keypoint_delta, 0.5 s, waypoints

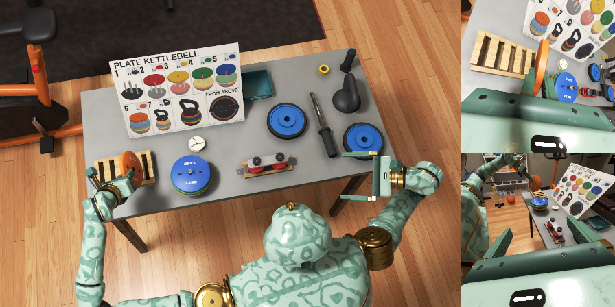R 322 1194 454, -95 29 15, 8 -24 97, 110. L -323 1297 499, 17 65 74, 92 -37 11, 14. Base. Camera 1462, 0 92 40, 100 0 0

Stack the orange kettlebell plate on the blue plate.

R501500499499500501500500501 L517525491571431496611439505 B500500500
